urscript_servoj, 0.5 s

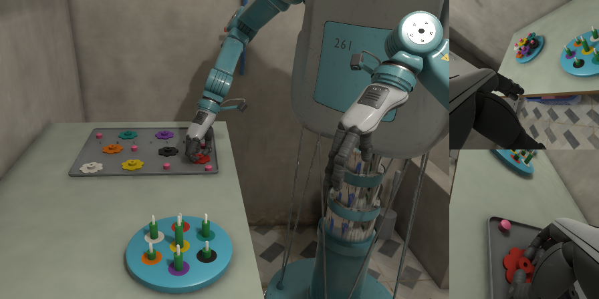R joints -36 55 -4 122 15 -35 35, 286 -344 783, 1 0 -100, 99 16 1, 10, tips 17 28 106, 18 63 107, 6 43 74. L joints 37 29 -47 139 17 -113 58, 388 132 990, 0 0 -100, -100 0 0, 96, tips 15 12 123, 21 -106 124, 4 -106 125. Torso joints 353. Base. Camera 931 357 1290, -65 -61 -44, -69 72 2
servoj([-0.6319, 0.9545, -0.0680, 2.1257, 0.2662, -0.6057, 0.6163]) # right
rq_move(229) # right
set_thumb([0.017, 0.028, 0.106]) # right
set_index([0.018, 0.063, 0.107]) # right
set_middle([0.006, 0.043, 0.074]) # right
servoj([0.6530, 0.5114, -0.8147, 2.4263, 0.3003, -1.9673, 1.0190]) # left
rq_move(0) # left
set_thumb([0.015, 0.012, 0.123]) # left
set_index([0.021, -0.106, 0.124]) # left
set_middle([0.004, -0.106, 0.125]) # left
set_torso([0.353])
set_base([0.000, 0.000, 0.0000])

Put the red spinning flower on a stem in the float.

servoj([-0.6318, 0.9541, -0.0686, 2.1248, 0.2655, -0.6051, 0.6159]) # right
rq_move(255) # right
set_thumb([0.018, 0.033, 0.104]) # right
set_index([0.019, 0.058, 0.106]) # right
set_middle([0.006, 0.043, 0.071]) # right
set_base([0.000, 0.000, 0.0002])
